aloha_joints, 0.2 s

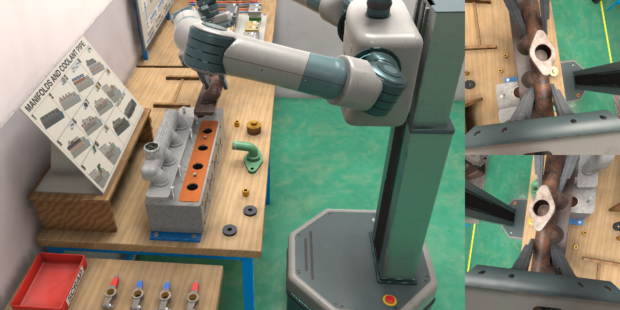R joints 98 49 -88 108 -62 91 -26, 516 -208 214, -25 25 -94, 96 -3 -26, 42. L joints 112 16 -106 97 -52 68 -19, 520 -52 214, -24 -24 -94, -97 2 25, 42. Torso joints 616. Base. Camera 303 1309 970, 10 -79 -60, -99 -10 -4
[1.953, 0.277, -1.858, 1.692, -0.902, 1.192, -0.326, 0.33, 1.718, 0.853, -1.531, 1.877, -1.091, 1.587, -0.447, 0.33, 0.616, 0.000, 0.000, 0.000]

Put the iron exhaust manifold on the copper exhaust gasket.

[1.966, 0.423, -1.857, 1.802, -0.904, 1.173, -0.358, 0.25, 1.720, 0.726, -1.514, 1.904, -1.088, 1.482, -0.320, 0.25, 0.618, 0.000, 0.000, 0.000]
